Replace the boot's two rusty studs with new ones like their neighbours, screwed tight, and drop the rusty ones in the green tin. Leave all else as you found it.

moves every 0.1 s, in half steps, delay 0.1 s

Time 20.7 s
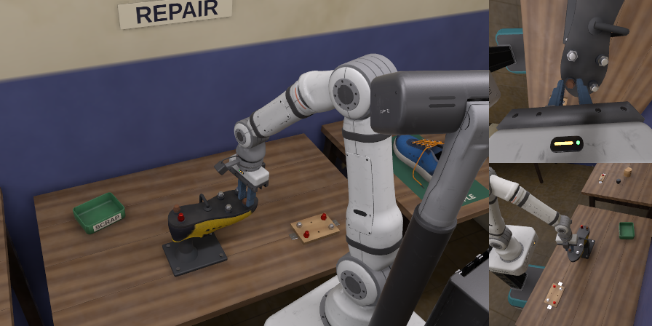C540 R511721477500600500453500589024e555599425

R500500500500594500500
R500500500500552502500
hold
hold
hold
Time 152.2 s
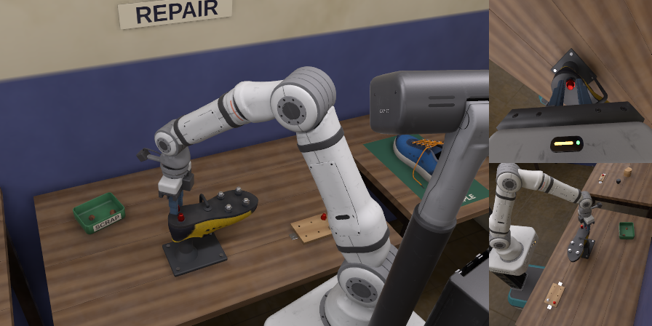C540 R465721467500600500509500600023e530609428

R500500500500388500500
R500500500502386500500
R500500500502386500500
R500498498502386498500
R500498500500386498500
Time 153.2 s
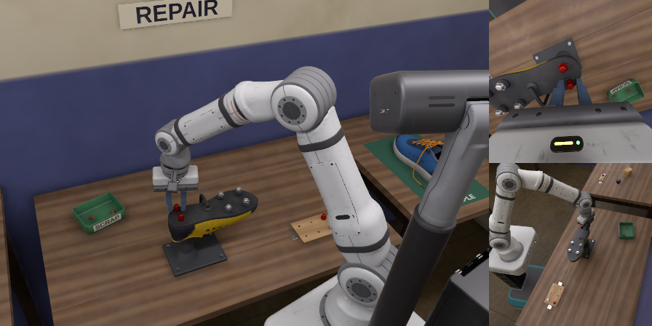C540 R465721467500600500406500466023e530609428

R500500500500386500500
R500498500500386500500
R500498500500386500500
R500500498502386498500
R500500498502386498500
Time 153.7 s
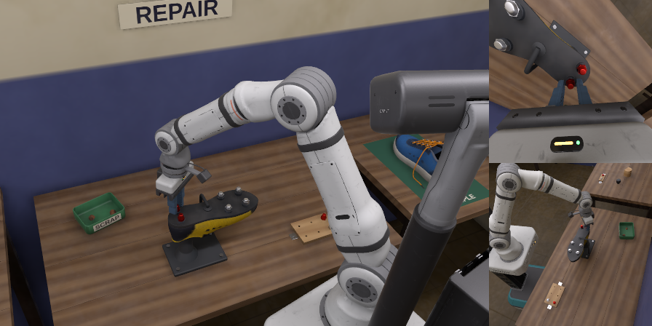C540 R465721467500600500478500402023e530609428

R500500500502386500500
R500500500500386500500
R502500500500386500500
R500500500502386498500
R500500500502386500500
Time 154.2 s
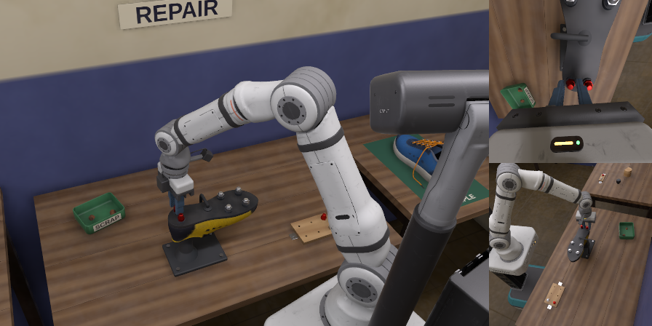C540 R465721467500600500563500423023e530609428

R500500500500386500500
R500498500500386500500
R500498500502386500500
R500500500502414500500
R500500500500456500500
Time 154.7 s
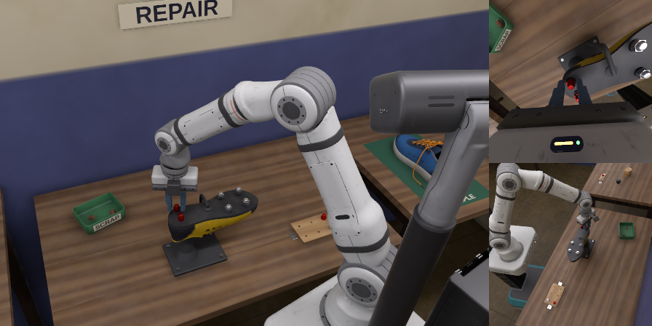C540 R465721467500600500599500516023e531609428

R500500500500488500500
hold
R502500500500502500477
R500500500
hold
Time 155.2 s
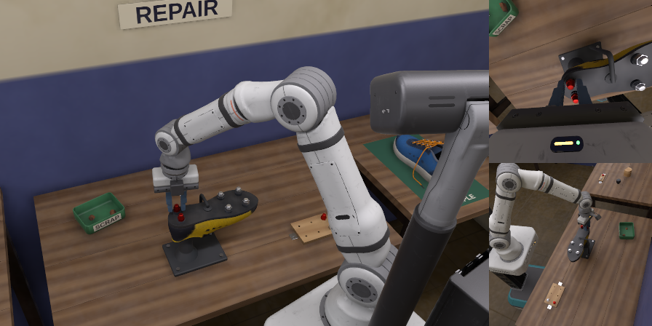C540 R465721467500600500598500521021e530609428

hold
hold
R500498500500528500500
R500498500500570500500
R500498498500602500500
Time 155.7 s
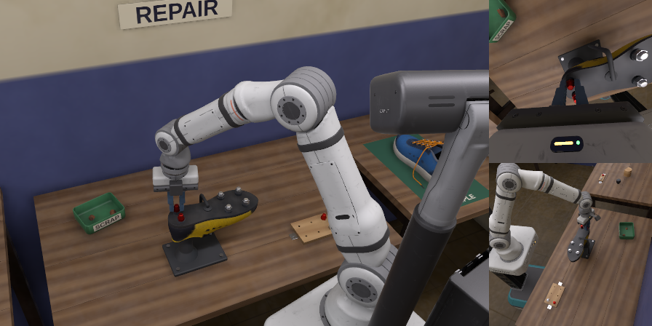C540 R465721467500600500600500499015e530609428

R500498500500612500500
R498498500498614500500
R498500500498614502500
R498500500500614502500
R498498500500614502500
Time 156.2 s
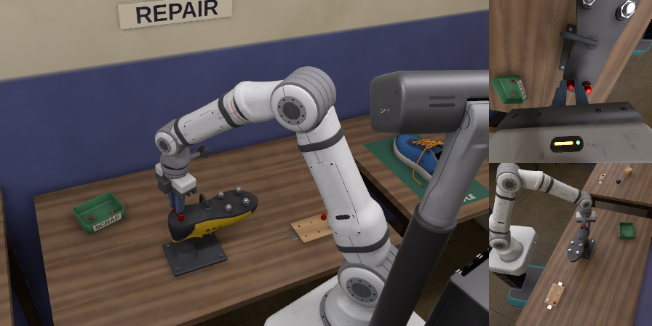C540 R465721467500600500562500421015e530609428

R498498500498614502500
R498500500498614502500
R498500500498614502500
R498498500500614502500
R498498500500616502500
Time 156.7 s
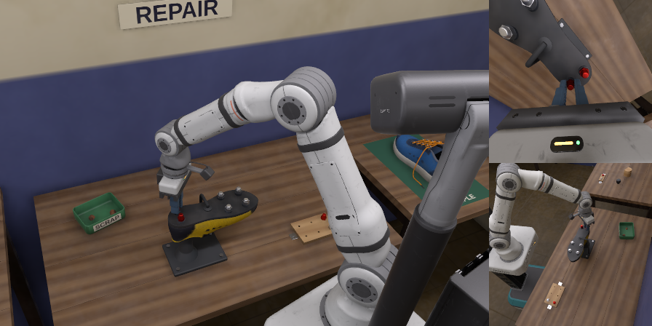C540 R465721467500600500457500410015e530609428

R498500502498616502500
R498500502498614502500
R498498502500614502500
R498498502500614502500
R500500502500614502500
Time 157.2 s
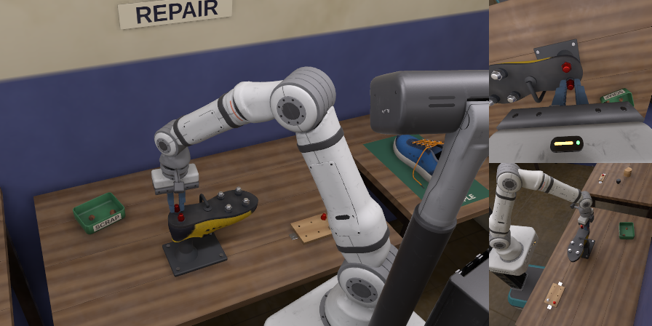C540 R465722467500600500401500488015e530609428

R500500502500614502500
R500498502500614502500
R500498502500614502500
R500500502500614502500
R500500502500614502500
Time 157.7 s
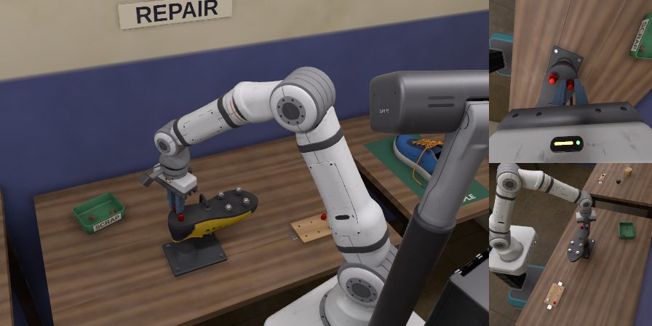C540 R465722467500600500429500571015e530609428

R500498502500614502500
R500498500500614502500
R500500500500614502500
R500500500500586502500
R500498500500544500500
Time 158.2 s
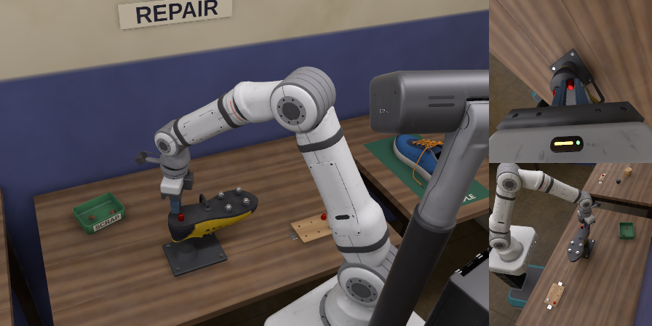C540 R465722467500600500521500598015e530609428

hold
hold
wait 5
R500496500500500500510
R500496500500500500509
hold
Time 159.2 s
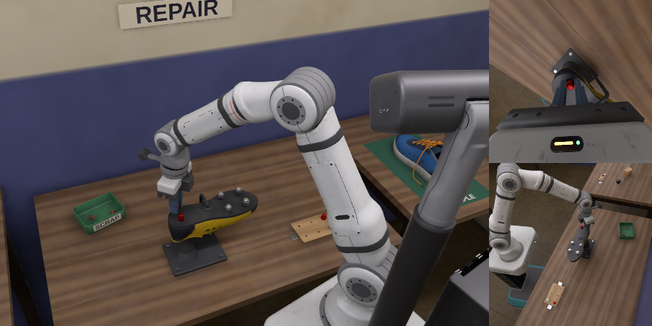C540 R465722467500600500531500595015e530609428

hold
R502500500500490500500
R502502500500454500500
R500500498500416500500
R500500498500396500500
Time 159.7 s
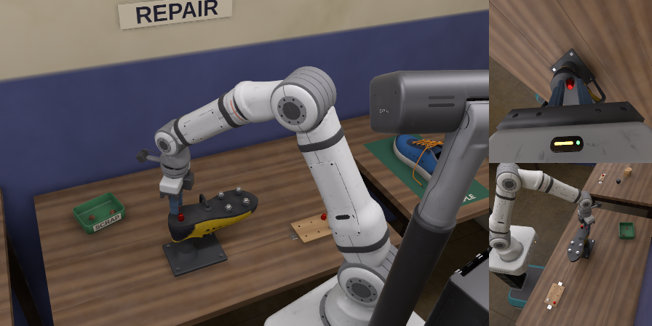C540 R465721467500600500501500600024e531609428

R500500500500392500500
R500500500500392500500
R500500500502392498500
R500500500502392498500
R500500500500392500500
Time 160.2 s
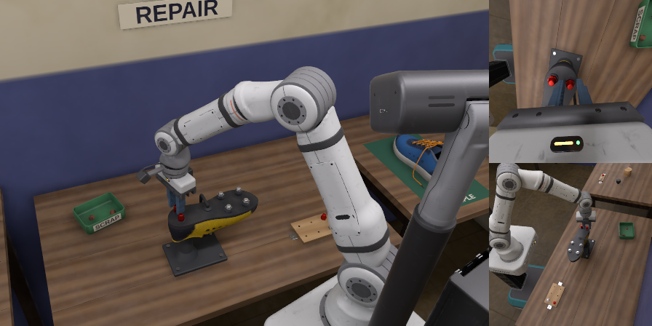C540 R465721467500600500419500559024e530609428

R500500500500392500500
R500500500500392500500
R500498498502392498500
R502498500502392500500
R502500500500392500500
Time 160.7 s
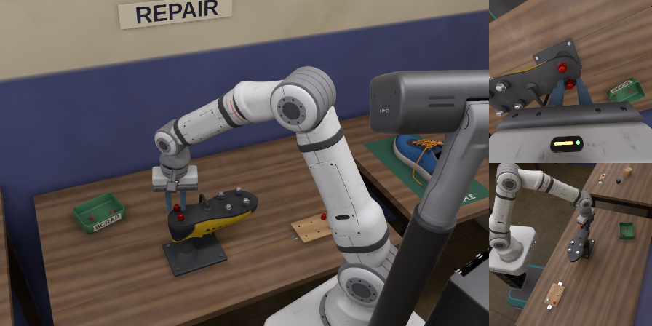C540 R465721467500600500405500468024e531609428

R500500500500394498500
R498500500502394498500
R500500500502392500500
R502500500500392500500
R502498500500392500500
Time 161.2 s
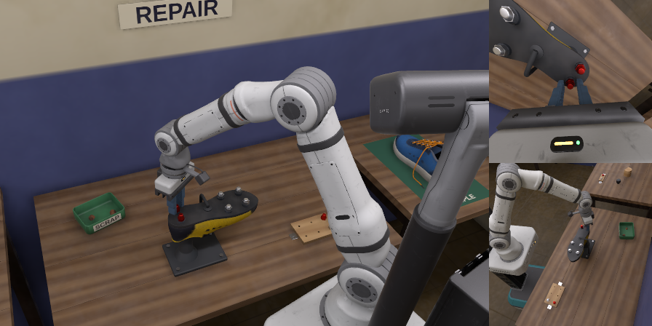C540 R465721467500600500470500404024e531609428

R500500500500392500500
R500500500502392500500
R500500500502392498500
R500498500502402498500
R500498500500438500500
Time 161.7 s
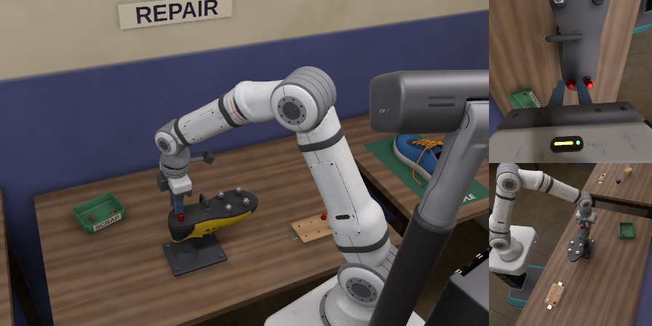C540 R465721467500600500553500415024e530609428

R500500500
hold
hold
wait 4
R500500500500500500476
hold
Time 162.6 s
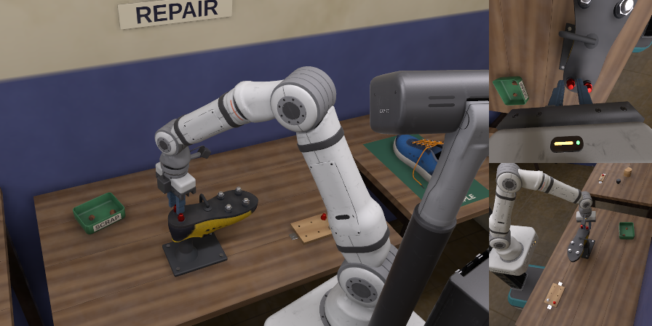C540 R465721467500600500567500426024e530609428

hold
hold
R500500500
hold
R500500500500510500500
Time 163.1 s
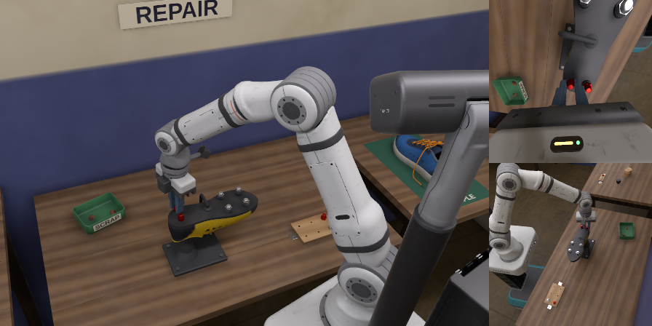C540 R465721467500600500567500426015e530609428

R500500500500548500500
R500500500500588500500
R500500500500608500500
R500500500500612500500
R500500500498612502500
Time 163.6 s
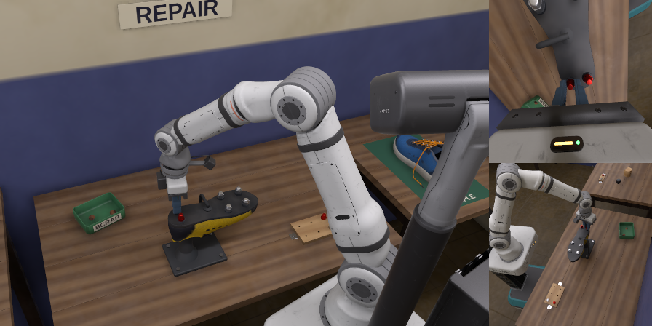C540 R465721467500600500513500401015e530609428

R500500500498614502500
R500500500498614500500
R500500500498612500500
R500500500500612502500
R500500500500614502500
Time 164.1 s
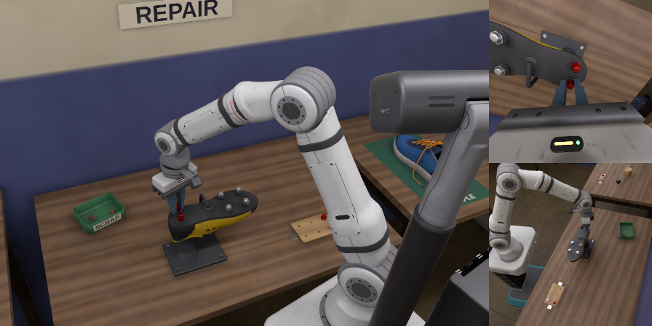C540 R465721467500600500418500443015e530609428

R500500500498614502500
R500500500498612502500
R500500500498612502500
R500500500500612500500
R500500500500608500500
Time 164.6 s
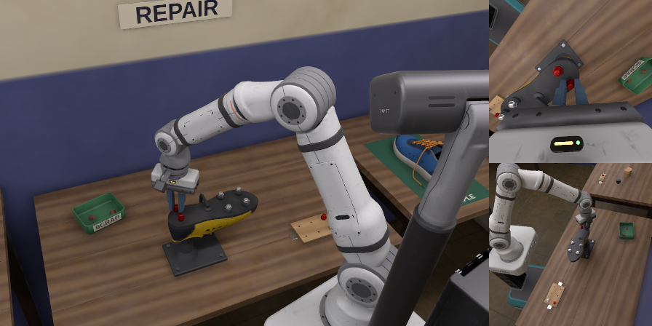C540 R465721467500600500408500538015e530609428

R500500500500600502500
R500500500500586502500
R500500500498574502500
R500500500498560502500
R500500500500550500500
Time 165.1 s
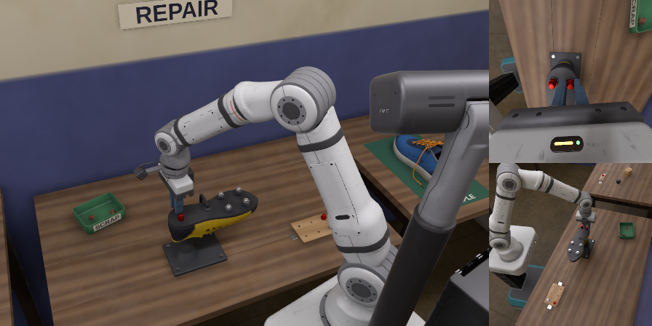C540 R465722467500600500456500590015e530609428

R500500500500540500500
R500500500500534500500
R500500500500520500500
hold
hold
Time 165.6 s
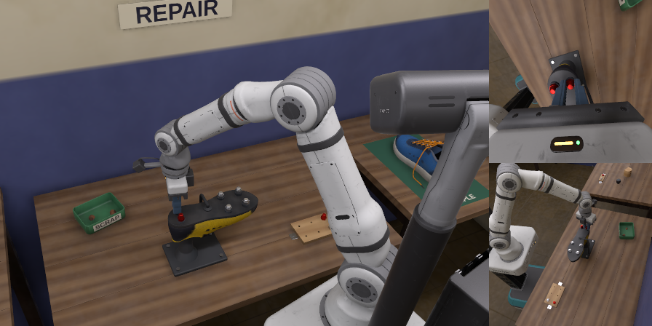C540 R465722467500600500477500597016e530609428

R500500500500504500510
R500500500500504500508
hold
hold
R500496500
R500482500
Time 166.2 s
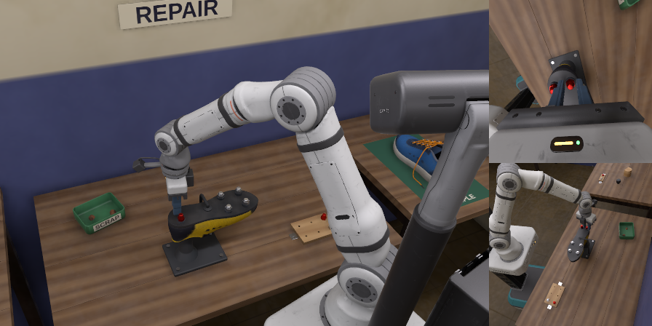C540 R465722467500600500479500598024e530609428

R500464500
R502442498
R507430495500500500540
R518426488500500500540
R526432483500500500540
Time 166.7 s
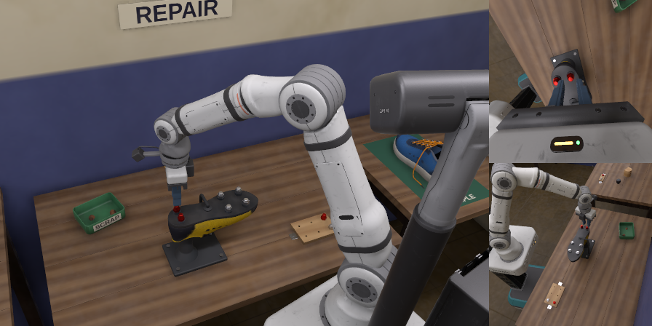C540 R466709466500600500479500598024e537604424

R531444480500500500540
R529456480500500500536
R524470483
R518480488
R509490495
